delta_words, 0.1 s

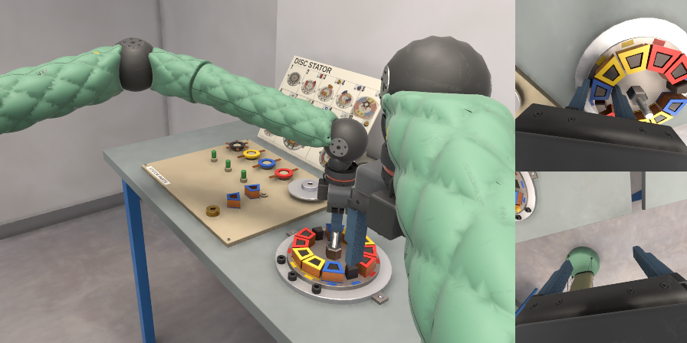R 151 314 381, 0 100 0, 57 0 -82, 110. L 177 544 835, 0 100 0, -17 0 -98, 40. Camera 1437, 1 44 90, 100 -2 0

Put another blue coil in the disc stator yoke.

R right 0 tipaway 0 L right 1 up 14 tipaway 0
